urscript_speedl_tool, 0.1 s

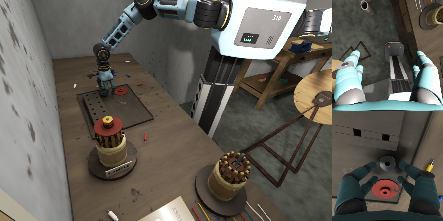R -280 535 786, 0 100 0, -67 0 74, 45, tips 19 -31 131, 19 31 131, -19 30 131, -19 -31 131. L 588 131 443, 0 100 0, -100 0 -7, 112, tips 19 66 131, 19 -66 131, -19 -66 131, -19 66 131. Base. Camera 1390, 7 63 77, 99 -11 0

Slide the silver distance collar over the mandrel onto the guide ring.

speedl(in_tool([0.000, 0.000, 0.000, 0.00, 0.00, 0.00]), a=5) # right
rq_move(150) # right
set_thumb([0.000, 0.000, 0.000]) # right
set_index([0.000, 0.000, 0.000]) # right
set_middle([0.000, 0.000, 0.000]) # right
set_ring([0.000, 0.000, 0.000]) # right
speedl(in_tool([0.000, 0.000, 0.000, 0.00, 0.00, 0.00]), a=5) # left
rq_move(0) # left
set_thumb([0.000, 0.000, 0.000]) # left
set_index([0.000, 0.000, 0.000]) # left
set_middle([0.000, 0.000, 0.000]) # left
set_ring([0.000, 0.000, 0.000]) # left
set_base([0.000, 0.000, 0.00])
